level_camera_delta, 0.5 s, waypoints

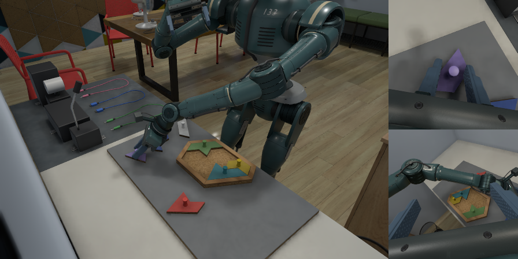R -18 244 945, 18 41 -89, -97 20 -10, 110. L -209 613 752, -66 75 -1, -2 0 100, 35. Base. Camera 653, -1 57 82, 100 2 0

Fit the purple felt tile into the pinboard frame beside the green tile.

R500500500 L499501500500500500465 B500500500
